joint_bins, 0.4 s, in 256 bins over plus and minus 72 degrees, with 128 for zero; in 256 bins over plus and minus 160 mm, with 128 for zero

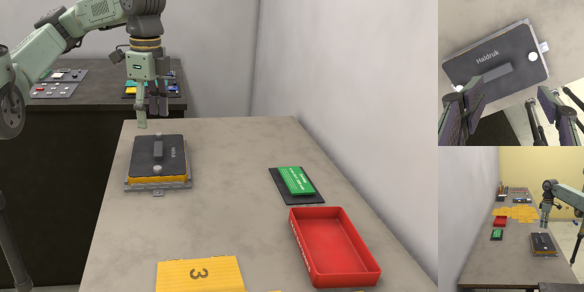R joints -85 101 61 131 62 104 152, 525 89 155, 0 0 -100, -42 -91 0, 70. Torso joints 614. Base. Camera 566 -630 459, 14 87 -47, 99 -14 3

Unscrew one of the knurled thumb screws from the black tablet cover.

139 126 133 132 133 124 132 59 128 128 128 128
